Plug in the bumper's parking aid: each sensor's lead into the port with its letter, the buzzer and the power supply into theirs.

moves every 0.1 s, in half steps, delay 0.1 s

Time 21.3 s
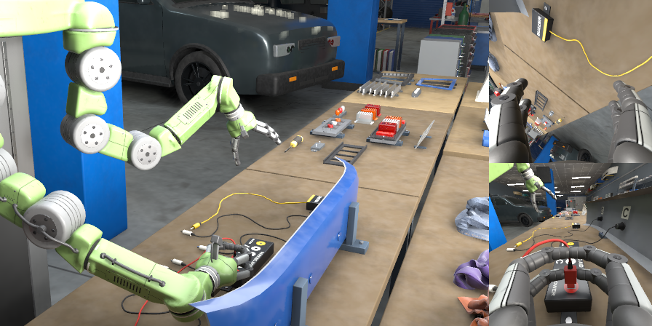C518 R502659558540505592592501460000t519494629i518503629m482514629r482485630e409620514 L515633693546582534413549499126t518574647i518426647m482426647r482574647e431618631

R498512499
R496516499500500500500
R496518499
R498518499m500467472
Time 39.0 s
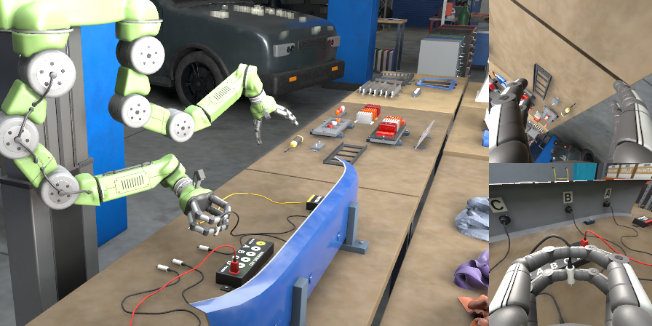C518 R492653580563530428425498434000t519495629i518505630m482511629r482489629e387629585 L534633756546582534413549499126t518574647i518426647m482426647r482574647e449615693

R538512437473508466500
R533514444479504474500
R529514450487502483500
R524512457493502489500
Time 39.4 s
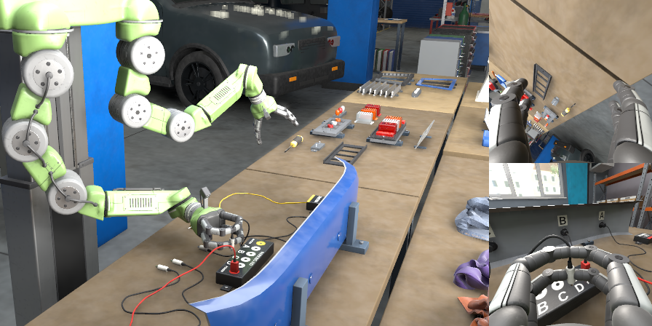C518 R501654567563502422422504437000t519495629i518505630m482511629r482489629e392633587 L534633756546582534413549499126t518574647i518426647m482426647r482574647e449615693

R520510464
R511504479
hold
hold
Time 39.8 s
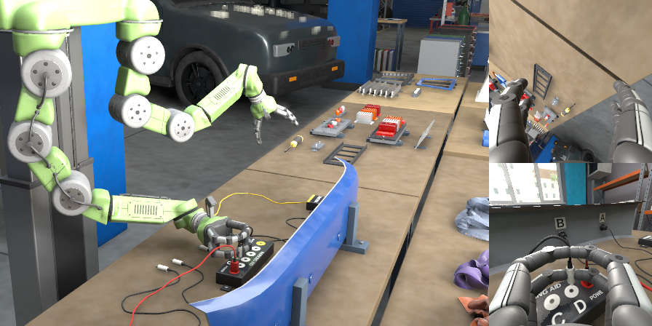C518 R505656561562499422422505438000t519495629i518505630m482511629r482489629e395634588 L534633756546582534413549499126t518574647i518426647m482426647r482574647e449615693

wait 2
R498500499
R500504498
R500508500
R500510500500498500500
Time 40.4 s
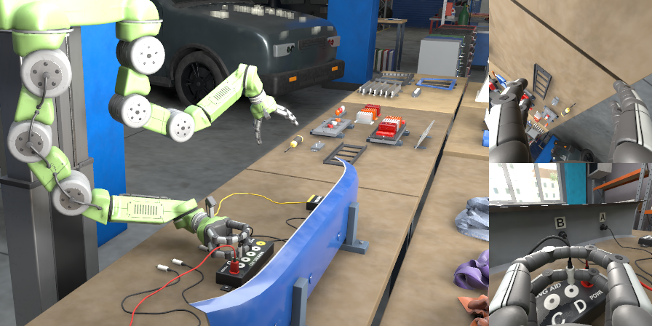C518 R505656562562499422422506438000t519495629i518505630m482511629r482489629e395634588 L534633756546582534413549499126t518574647i518426647m482426647r482574647e449615693

R500510500
R500510498
R498510499
R498510499
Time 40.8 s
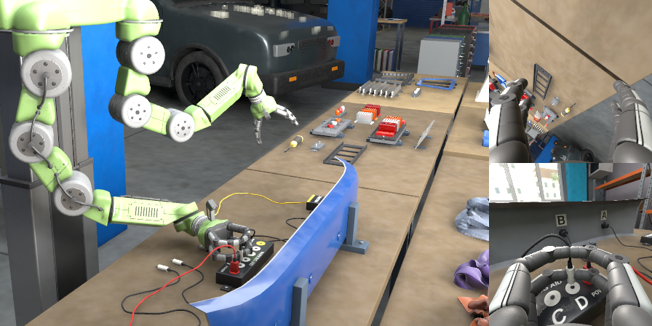C518 R505658562563499422422505437000t519495629i518505630m482511629r482489629e396634588 L534633756546582534413549499126t518574647i518426647m482426647r482574647e449615693

R498510499
R498510499
R498514499
R498516500
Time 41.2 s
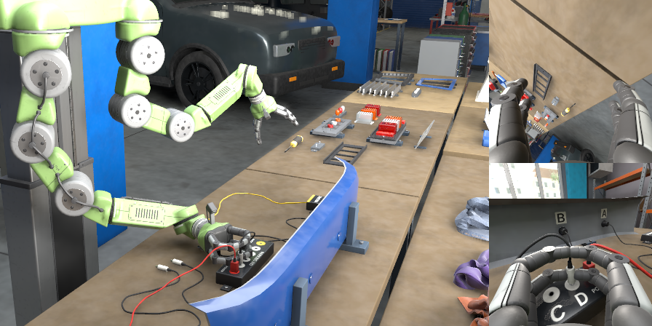C518 R505660562563499422422506437000t519495629i518505630m482511629r482489629e397635588 L534633756546582534413549499126t518574647i518426647m482426647r482574647e449615693

R496518499
R496518499
R498518499
R496522499
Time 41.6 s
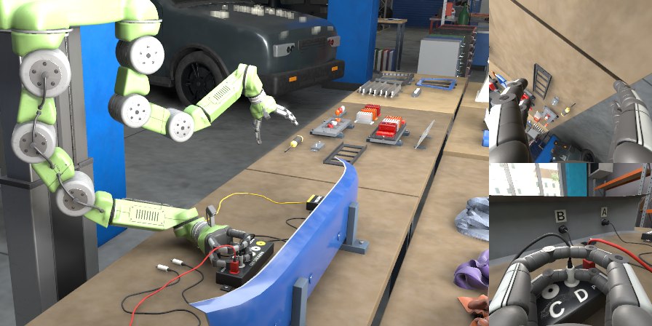C518 R505662562563498422422506437000t519495629i518505630m482511629r482490629e398635589 L534633756546582534413549499126t518574647i518426647m482426647r482574647e449615693

R496528499
R500500498m500467472r500532472
Ri500467468
hold
